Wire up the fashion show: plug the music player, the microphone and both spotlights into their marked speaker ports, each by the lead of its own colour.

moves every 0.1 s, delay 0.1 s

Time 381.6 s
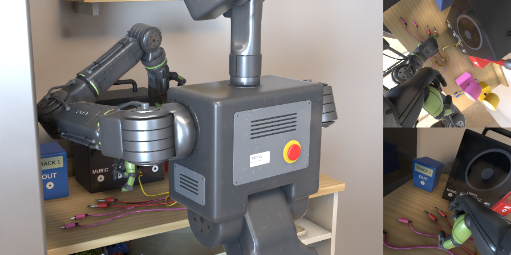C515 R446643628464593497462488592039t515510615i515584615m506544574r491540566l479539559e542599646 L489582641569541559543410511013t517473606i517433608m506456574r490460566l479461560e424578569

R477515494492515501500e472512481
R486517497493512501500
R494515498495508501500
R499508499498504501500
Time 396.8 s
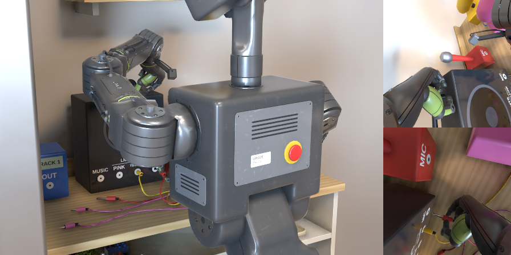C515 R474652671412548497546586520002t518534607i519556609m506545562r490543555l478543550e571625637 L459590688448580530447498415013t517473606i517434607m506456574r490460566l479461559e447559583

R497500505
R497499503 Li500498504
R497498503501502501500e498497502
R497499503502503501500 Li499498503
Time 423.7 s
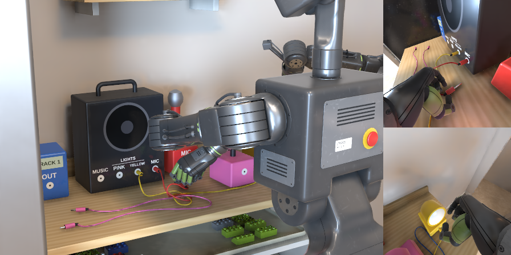C515 R565602705461590520558507581013t517527607i517567608m506544575r490540566l479540559e644572675 L492655668482592534589500546013t518473606i517434608m507456574r490460566l479461559e483598602

L497505499501499499500
L494511500
L494511499501499500500
L497507499
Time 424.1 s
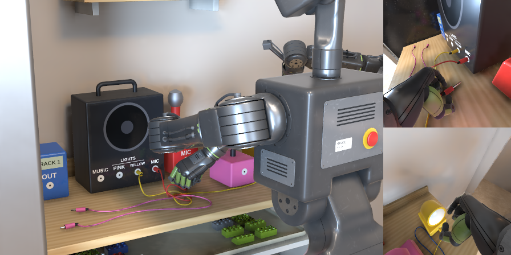C515 R565602705461590520558507581013t517527607i517567608m506544575r490540566l479540559e644572675 L491658668482592535588499547013t518473606i517434608m507456574r490460566l479461559e483599601

L500505499
L501504499
L500503498
L500502498
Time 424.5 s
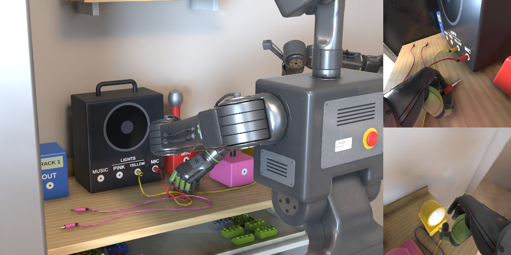C515 R565602705461590520558507581013t517527607i517567608m506544575r490540566l479540559e644572675 L491661668482592535588500547013t518473606i517434608m507456574r490460566l479461559e484601601

hold
hold
Lt500495500i501505500
hold
Li500505500
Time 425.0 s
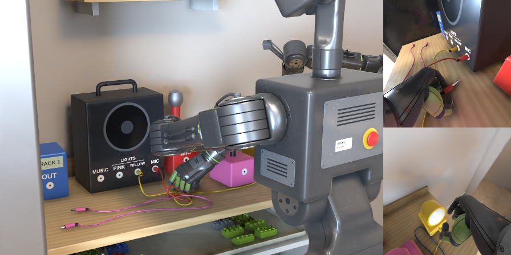C515 R565602705461590520558507581013t517527607i517567608m506544575r490540566l479540559e644572675 L491661668482592535588500547011t518472606i518435608m507456574r490460566l479461559e484601601

Li500505500
Lt499498500i500505500
Li500505500
Lt500499499i501503499
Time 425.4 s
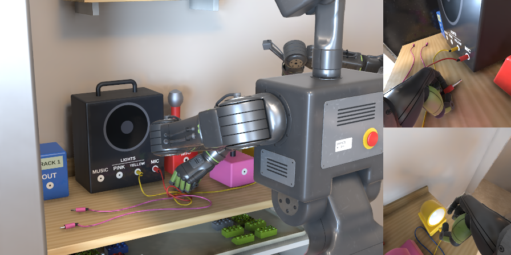C515 R565602705461590520558507581013t517527607i517567608m506544575r490540566l479540559e644572675 L491661668482592535588500547004t518468606i518441608m507456574r490460566l479461559e484601601

Lt501492497i502508496m500500497r500500498l500500498
Lt501487494i502512493r500500497
Lt501486494i502513493m500500497l501500497
Lm500500497r500500497
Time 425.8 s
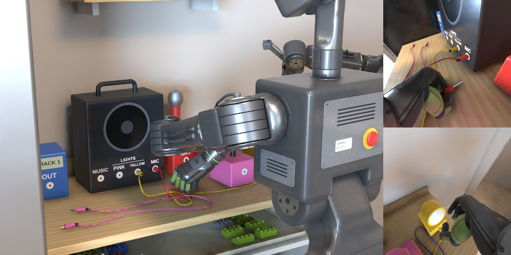C515 R565602705461590520558507581013t517527607i517567608m506544575r490540566l479540559e644572675 L491661668482592535588500547002t518467606i518443607m507456572r490460564l478460558e484601601

Lt501486494m500500497r500500497l501499498
Li502513493m500500497r500500497l500500498
Lm500500497r500500497l500500498
hold
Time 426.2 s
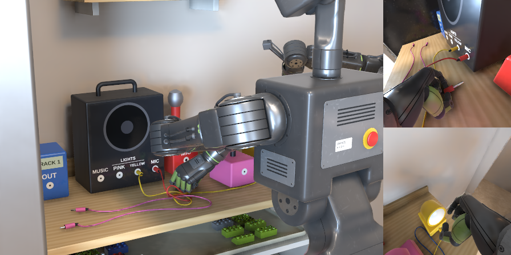C515 R565602705461590520558507581013t517527607i517567608m506544575r490540566l479540559e644572675 L491661668482592535588499547001t518466606i519443607m507456568r490460561l479460555e484601601

Lm500500497r500499497l500499498
hold
hold
Lt503479488i505520487m500499499r499499499l500499499
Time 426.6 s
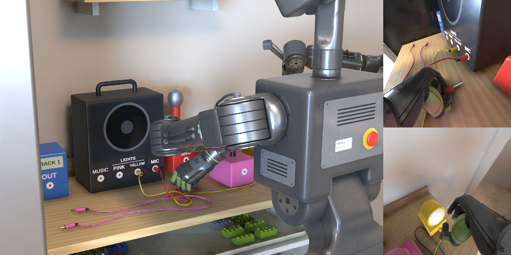C515 R565602705461590520558507581013t517527607i517567608m506544575r490540566l479540559e644572675 L491661668482592535588499547001t518466606i518443607m507456565r490459557l479459553e484601601

Lt504473481i506525480m500499499
Lt504472481m500499499r499499499l500499499
L500499498i506525480r500499499
L500497498
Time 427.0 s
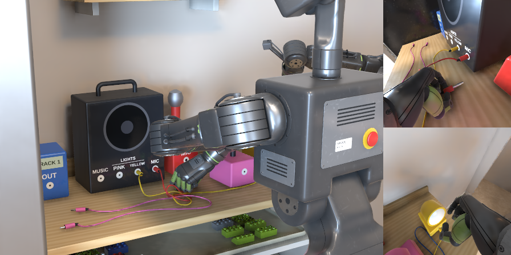C515 R565602705461590520558507581013t517527607i517567608m506544575r490540566l479540559e644572675 L491661668482592535588500547000t517465605i519443607m507455563r490458557l478458552e484601601

L499494499
L499489499t505477485i505523483m500500499r500499499l500500499
L500487498t504480488i504520486m500499497r500499498l500499498
L500491498t504484492i504517490
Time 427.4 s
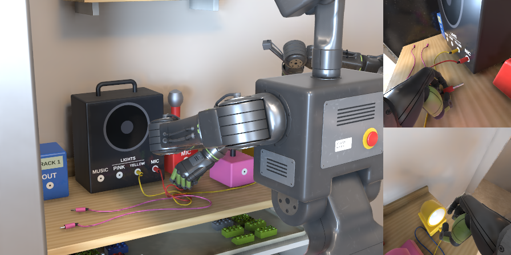C515 R565602705461590520558507581013t517527607i517567608m506544575r490540566l479540559e644572675 L491658668482592535588499547000t516465605i519443607m507455563r490457556l478458551e483600601

Lt503487494i502514492
Li503514492m500500501l500501500
hold
R500499498 L500498499500500499500
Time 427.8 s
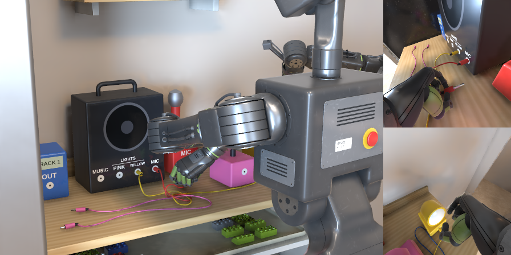C515 R565602705461590520558507581013t517527607i517567608m506544575r490540566l479540559e644572675 L491657668482592535588499547002t517465606i519443608m507454561r490457554l478458550e483599601

R502496494500498500500 L499491498502504495500i503514491m500501501r500500501l501500501
R505493489500495501500 L497482497505508491500e475488486
R505492488500495501500 L496476497507510488500
R505493489500496501500 L497475498506510486500
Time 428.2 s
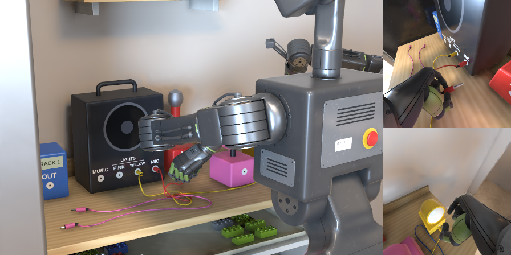C515 R566601702459589518554508584013t517527607i517567608m506544575r490540566l479540559e646572675 L491652668493591541591489540001t517465606i519443608m507455562r490457555l478458550e477597598

R503496493500497500500 L497474500505509485500
L498474502504508483500
L499472504501506482500
L501470505499502482500e493488496
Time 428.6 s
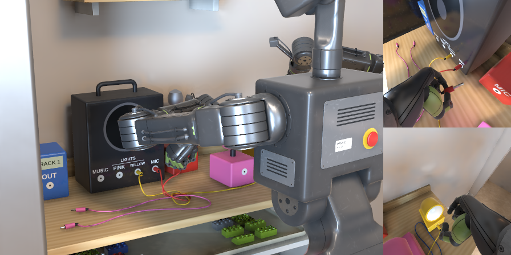C515 R568600700458589517551508586013t517527607i517567608m506544575r490540566l479540559e649572673 L491641669520586547590465527001t517465606i519443608m507455562r490457555l478458551e467593589

L506469506496496485500e502485506
L512469505494491488500
L519473503494488493500
L524480500495487499500
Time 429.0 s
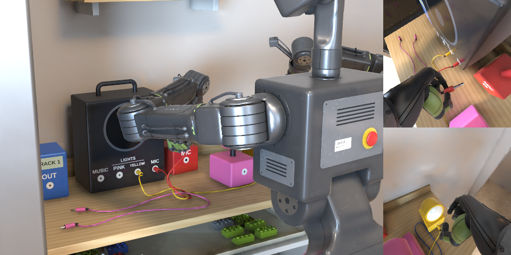C515 R567600701458589517551508586013t517527607i517567608m506544575r490540566l479540559e649572673 L495628672534583544578449536001t517465606i519443608m507455562r490457555l478458551e467587591

L523487498497490502500e517487518
L518493497499494503500e510486510
L509497497500497502500e505491505
L503499497e502497502
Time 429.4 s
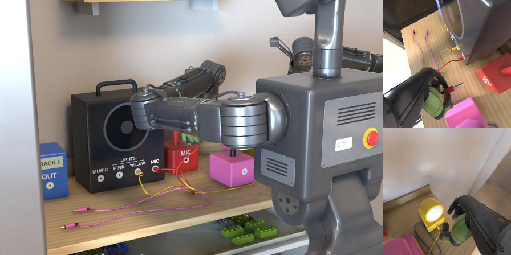C515 R568600701458589517551508586013t517527607i517567608m506544575r490540566l479540559e649572673 L503623672527585544574452548001t517465606i519443608m507455562r490457555l478458551e473582598

L500500498e501499501
hold
hold
hold
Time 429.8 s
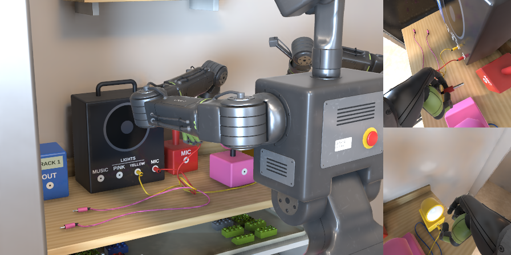C515 R567600701458589517551508586013t517527607i517567608m506544575r490540566l479540559e649572673 L504623672526586545574452548001t517465606i519443608m507455562r490457555l478458551e473581598

hold
R501498498
hold
hold
hold
